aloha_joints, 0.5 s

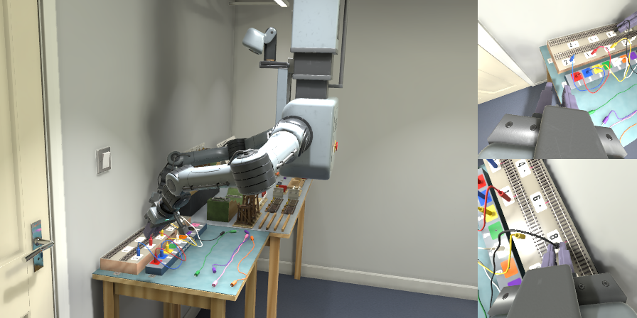R joints 60 12 -57 39 -65 -9 24, 644 -59 78, 13 51 -85, 97 -25 0, 10. L joints 14 85 -33 122 -35 -13 83, 468 340 194, 56 -32 -76, -49 -87 0, 22. Torso joints 640. Base. Camera -160 1652 735, 24 -95 -20, -97 -25 3
[0.237, 1.481, -0.572, 2.132, -0.610, -0.223, 1.444, 0.24, 1.051, 0.212, -0.989, 0.689, -1.142, -0.158, 0.411, 0.11, 0.640, 0.000, 0.000, 0.000]

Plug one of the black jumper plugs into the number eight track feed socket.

[0.236, 1.483, -0.572, 2.134, -0.609, -0.223, 1.444, 0.24, 1.042, 0.208, -0.991, 0.677, -1.132, -0.155, 0.407, 0.00, 0.640, 0.000, 0.000, 0.000]
